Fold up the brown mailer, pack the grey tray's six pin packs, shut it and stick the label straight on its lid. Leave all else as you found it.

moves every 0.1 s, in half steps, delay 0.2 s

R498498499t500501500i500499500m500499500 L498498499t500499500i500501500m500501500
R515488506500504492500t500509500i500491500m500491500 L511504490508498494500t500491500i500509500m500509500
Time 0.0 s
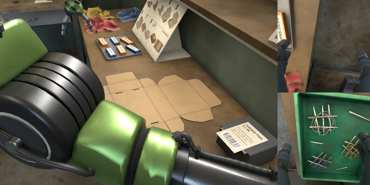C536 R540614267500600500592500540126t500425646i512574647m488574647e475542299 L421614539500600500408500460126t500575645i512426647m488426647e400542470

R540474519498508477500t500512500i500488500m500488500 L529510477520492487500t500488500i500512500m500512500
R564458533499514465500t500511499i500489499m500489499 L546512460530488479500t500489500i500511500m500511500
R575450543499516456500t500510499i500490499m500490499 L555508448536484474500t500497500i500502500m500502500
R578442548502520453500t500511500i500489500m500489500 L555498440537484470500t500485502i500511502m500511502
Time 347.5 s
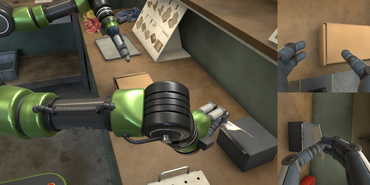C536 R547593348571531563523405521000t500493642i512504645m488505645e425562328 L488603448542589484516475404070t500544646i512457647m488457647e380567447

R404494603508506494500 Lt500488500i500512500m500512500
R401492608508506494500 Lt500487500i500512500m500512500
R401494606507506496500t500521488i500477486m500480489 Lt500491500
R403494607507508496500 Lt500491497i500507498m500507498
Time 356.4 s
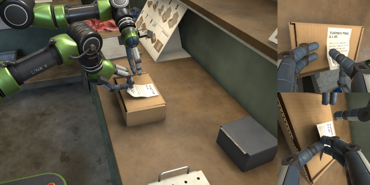C536 R491611411568564535567426504000t500492644i512502645m488504645e396569340 L501609430522592467520463410020t500519646i512482647m488482646e399561448

L552528414494500509500
L534536428
L516540455
L504536476
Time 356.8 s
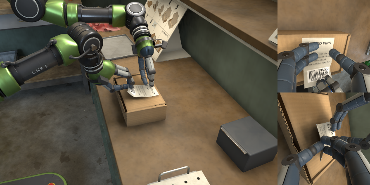C536 R492611411568564535567426504000t500492644i512502645m488504645e396569340 L511613416516592463522460411020t500519646i512482647m488482646e412554446

L498524491
Rt500516492i500482490m500484491 Li500498500
Ri500483490m500485491 Li500496501
Rm500484491 Li500494502m500495503
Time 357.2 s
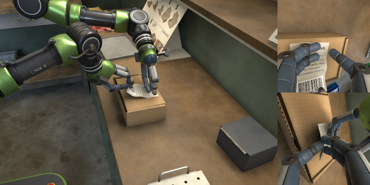C536 R491611411568564536567426504000t500492644i512503645m488504645e396569340 L513617412516591463522460411016t500519646i512486645m488485645e416550444

Rt500519490i500481489m500482490 Lm500494504
Rt500522488i500479487m500480488 Li500492503m500493504
Rt500517491i500483490m500485491 Li500492503m500492504
R500496500t500506497i500494497m500495497 Li500491503m500491504
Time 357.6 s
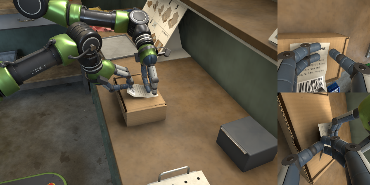C536 R491611411568564536567426504000t500492644i512503645m488504645e396569340 L513617412516591463523460411016t500519646i512486645m488486645e417550444

R500494500t500499500i500501500m500501500 Li500490504m500490505
R498492499t500498500i500502500m500502500 Lm500489505
R494492498t500497500i500503500m500503500 Li500489504m500488505
R490494497t500496500i500504500m500504500 Lm500488504
